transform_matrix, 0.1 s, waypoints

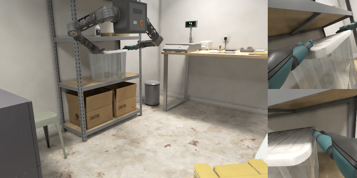R 417 -549 904, 32 67 -67, 95 -24 21, 30, tips 56 104 75, 27 143 97, 4 154 102, -18 145 98. L 455 -129 883, 11 -59 -80, -63 58 -52, 30, tips 56 -104 74, 27 -143 97, 4 -153 101, -18 -146 96. Base. Camera -1101 1616 1101, 53 -81 -24, -84 -55 -2
right matrix: 0.020 0.948 0.316 0.417 0.704 -0.238 0.669 -0.549 0.710 0.209 -0.673 0.904; gripper: 0.030; thumb: 0.056 0.104 0.075; index: 0.027 0.143 0.097; middle: 0.004 0.154 0.102; ring: -0.018 0.145 0.098
left matrix: -0.771 -0.627 0.115 0.455 -0.561 0.582 -0.588 -0.129 0.302 -0.518 -0.800 0.883; gripper: 0.030; thumb: 0.056 -0.104 0.074; index: 0.027 -0.143 0.097; middle: 0.004 -0.153 0.101; ring: -0.018 -0.146 0.096
base: 0.000 0.000 0.000

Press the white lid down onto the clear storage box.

right matrix: -0.015 0.945 0.328 0.394 0.782 -0.193 0.592 -0.548 0.623 0.265 -0.736 0.920; gripper: 0.031; thumb: 0.056 0.104 0.074; index: 0.027 0.144 0.096
left matrix: -0.757 -0.647 0.088 0.453 -0.567 0.584 -0.580 -0.128 0.324 -0.489 -0.810 0.876; gripper: 0.029; index: 0.027 -0.143 0.096; middle: 0.003 -0.154 0.101; ring: -0.021 -0.128 0.112
